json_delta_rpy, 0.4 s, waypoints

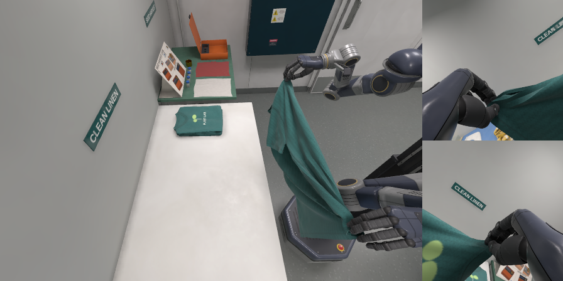R 447 -305 532, 64 0 -77, 77 0 64, 0, tips 15 53 119, 22 55 125, 3 56 125, -13 51 122, -28 53 110. L 447 301 532, 64 0 -76, -76 0 -64, 0, tips 15 -44 122, 18 -60 126, 4 -59 126, -13 -52 122, -28 -54 109. Base. Camera 772 419 1030, 3 -63 -78, -100 2 -5

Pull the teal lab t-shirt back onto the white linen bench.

{"right": {"position": {"x": -1.8, "y": 0.4, "z": 0.9}, "rotation": {"roll": 0.0, "pitch": -0.1, "yaw": 0.0}, "thumb": {"thumb_x": 4.2, "thumb_y": 14.4, "thumb_z": -8.6}, "index": {"index_x": -1.9, "index_y": -15.2, "index_z": -7.0}, "middle": {"middle_x": 1.3, "middle_y": -7.9, "middle_z": -4.0}, "ring": {"ring_x": 0.0, "ring_y": 0.4, "ring_z": 0.0}, "little": {"little_x": 0.1, "little_y": 0.4, "little_z": 0.0}}, "left": {"position": {"x": -1.5, "y": 1.0, "z": 0.6}, "rotation": {"roll": 0.0, "pitch": -0.1, "yaw": 0.1}, "thumb": {"thumb_x": 3.9, "thumb_y": -23.0, "thumb_z": -11.9}, "index": {"index_x": 1.1, "index_y": 19.8, "index_z": -7.9}, "middle": {"middle_x": 0.0, "middle_y": 8.3, "middle_z": -3.6}, "ring": {"ring_x": 0.0, "ring_y": -0.8, "ring_z": 0.0}, "little": {"little_x": 0.1, "little_y": 0.0, "little_z": 0.0}}}
